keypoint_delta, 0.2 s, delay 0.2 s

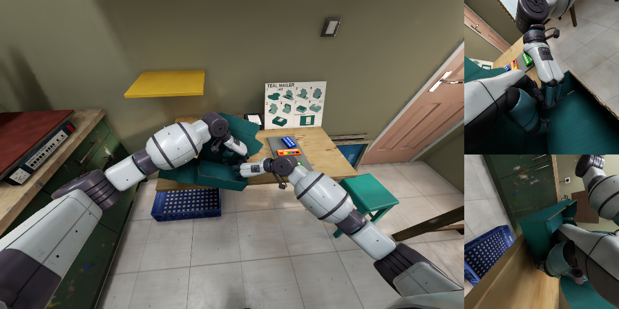R 55 654 506, -25 71 66, -96 -11 -24, 3, tips 24 54 152, 30 81 153, 6 74 150. L 6 601 506, -19 98 7, -98 -18 -11, 48, tips 21 -23 153, 29 -90 154, 7 -93 154. Base. Head -4 47. Camera 1489, 0 73 68, 100 0 0

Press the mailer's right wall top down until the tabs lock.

R500502500495500499504501501t498529486i500485496m501493497 L500485500495498498504500499i500497500m500496500 B500500500
